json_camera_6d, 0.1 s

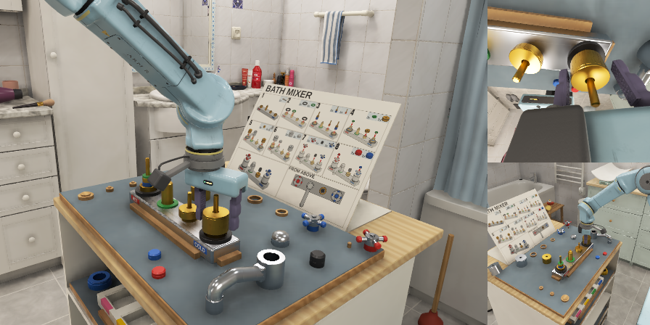R -71 89 674, -4 95 30, 86 19 -47, 58. Base. Camera 1179, 4 -95 -30
{"arm": {"position": [-0.071, 0.089, 0.674], "rotation": [0.509, -0.241, 0.826, 0.860, 0.191, -0.474], "gripper": 0.058}, "base": [0.000, 0.000, 0.000]}

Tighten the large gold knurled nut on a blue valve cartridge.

{"arm": {"position": [-0.075, 0.093, 0.662], "rotation": [0.063, -0.301, 0.952, 0.997, 0.061, -0.047], "gripper": 0.058}, "base": [0.000, 0.000, 0.000]}
